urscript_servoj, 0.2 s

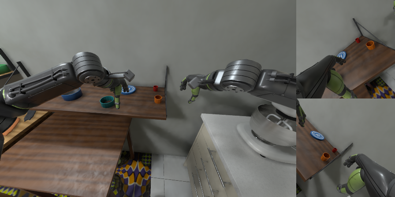R joints 112 59 -88 123 65 -69 58, 499 -180 1196, 32 5 -95, 93 20 32, 63, tips 15 8 125, 24 85 126, 6 87 126, -10 40 66, -21 39 60. L joints 99 43 -72 115 66 -88 62, 497 122 1178, 12 -2 -99, -98 14 -13, 96, tips 15 12 123, 23 -105 124, 6 -106 125, -10 -40 67, -22 -39 60. Torso joints 459. Base. Head 0 35. Camera 111 -1 1445, 82 0 -58, 0 -100 0
servoj([1.9595, 1.0238, -1.5416, 2.1404, 1.1282, -1.1987, 1.0196]) # right
rq_move(89) # right
set_thumb([0.015, 0.008, 0.125]) # right
set_index([0.024, 0.085, 0.126]) # right
set_middle([0.006, 0.087, 0.126]) # right
set_ring([-0.010, 0.040, 0.066]) # right
set_little([-0.021, 0.039, 0.060]) # right
servoj([1.7273, 0.7430, -1.2618, 1.9991, 1.1582, -1.5409, 1.0769]) # left
rq_move(0) # left
set_thumb([0.015, 0.012, 0.123]) # left
set_index([0.023, -0.105, 0.124]) # left
set_middle([0.006, -0.106, 0.125]) # left
set_ring([-0.010, -0.040, 0.067]) # left
set_little([-0.022, -0.039, 0.060]) # left
set_torso([0.459])
set_base([0.000, 0.000, 0.0000])
set_head([0.0013, 0.6111])

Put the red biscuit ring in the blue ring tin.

servoj([1.9416, 0.9010, -1.5571, 2.0467, 1.0687, -1.2408, 1.0674]) # right
rq_move(106) # right
set_thumb([0.015, 0.011, 0.125]) # right
set_index([0.024, 0.082, 0.126]) # right
set_middle([0.006, 0.082, 0.125]) # right
servoj([1.7276, 0.7440, -1.2612, 2.0010, 1.1589, -1.5414, 1.0777]) # left
set_thumb([0.015, 0.013, 0.124]) # left
set_index([0.024, -0.106, 0.125]) # left
set_ring([-0.010, -0.040, 0.066]) # left
set_little([-0.021, -0.039, 0.060]) # left
set_base([0.000, 0.000, -0.0001])
set_head([0.0013, 0.6131])
